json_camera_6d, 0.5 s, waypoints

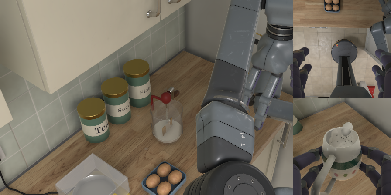R 320 -13 1459, -22 10 97, 95 -21 24, 73, tips 22 -47 175, 22 46 175, -22 46 176, -22 -47 175. L 287 2 907, 7 75 66, 66 -53 53, 151, tips 22 88 176, 22 -88 176, -22 -88 176, -22 88 176. Camera 1093, -7 -75 -66
{"right": {"position": [0.320, -0.013, 1.459], "rotation": [-0.230, -0.972, 0.052, 0.947, -0.212, 0.240], "gripper": 0.073, "thumb": [0.022, -0.047, 0.175], "index": [0.022, 0.046, 0.175], "middle": [-0.022, 0.046, 0.176], "ring": [-0.022, -0.047, 0.175]}, "left": {"position": [0.287, 0.002, 0.907], "rotation": [-0.752, -0.396, 0.527, 0.656, -0.534, 0.534], "gripper": 0.151, "thumb": [0.022, 0.088, 0.176], "index": [0.022, -0.088, 0.176], "middle": [-0.022, -0.088, 0.176], "ring": [-0.022, 0.088, 0.176]}}

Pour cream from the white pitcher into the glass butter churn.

{"right": {"position": [0.329, -0.079, 1.553], "rotation": [-0.179, -0.981, -0.071, 0.970, -0.188, 0.155], "gripper": 0.058, "thumb": [0.022, -0.023, 0.170], "index": [0.022, 0.012, 0.167], "middle": [-0.022, 0.012, 0.168], "ring": [-0.022, -0.013, 0.168]}, "left": {"position": [0.287, 0.002, 0.907], "rotation": [-0.752, -0.396, 0.527, 0.656, -0.534, 0.534], "gripper": 0.151, "thumb": [0.022, 0.088, 0.176], "index": [0.022, -0.088, 0.176], "middle": [-0.022, -0.088, 0.176], "ring": [-0.022, 0.088, 0.176]}}
